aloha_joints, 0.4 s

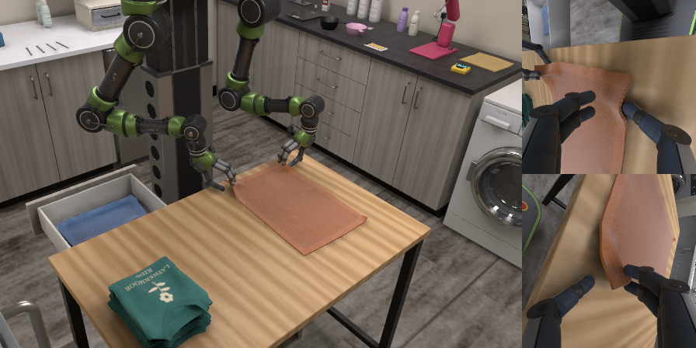R joints -40 -40 135 1 -89 5, 272 -68 854, 58 42 -69, 58 38 72, 38, tips 0 -28 145, 12 27 147, -12 27 147. L joints 17 -20 125 0 -108 -110, 298 201 852, -7 -65 -75, 1 75 -66, 35, tips 0 27 145, 12 -26 147, -12 -26 146. Torso joints 637. Base. Camera 1386 -947 1851, -61 57 -56, 66 75 5
[0.302, -0.357, 2.190, 0.001, -1.888, -1.927, 0.28, 0.000, 0.027, 0.145, 0.012, -0.026, 0.147, -0.012, -0.026, 0.146, -0.690, -0.695, 2.356, 0.016, -1.554, 0.089, 0.30, 0.000, -0.028, 0.145, 0.012, 0.027, 0.147, -0.012, 0.027, 0.147, 0.637, 0.000, 0.000, 0.000]

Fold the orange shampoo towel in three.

[0.353, -0.341, 2.194, -0.002, -1.908, -1.978, 0.28, 0.000, 0.027, 0.146, 0.012, -0.025, 0.147, -0.012, -0.026, 0.146, -0.671, -0.738, 2.387, 0.018, -1.542, 0.069, 0.28, 0.000, -0.027, 0.146, 0.012, 0.025, 0.146, -0.012, 0.025, 0.147, 0.637, 0.000, 0.000, 0.000]
